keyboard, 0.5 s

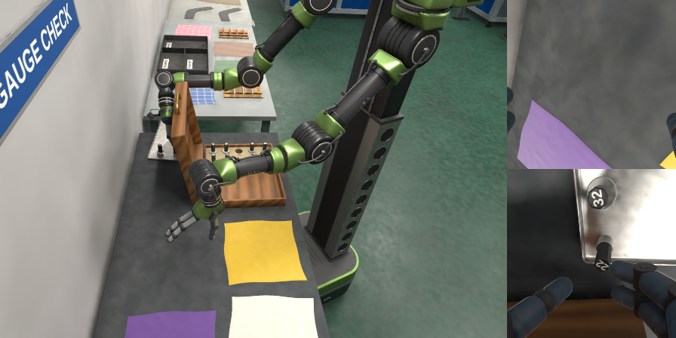R -267 915 1192, 16 97 -16, -1 16 99, 32, tips 0 -25 145, 12 24 147, -12 24 147. L -123 880 671, -43 88 -21, 79 48 39, 126, tips 0 75 145, 12 -74 147, -12 -74 147. Base. Camera 1015, 5 66 75, 100 -7 0

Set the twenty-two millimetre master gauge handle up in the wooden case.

R> f30 w2
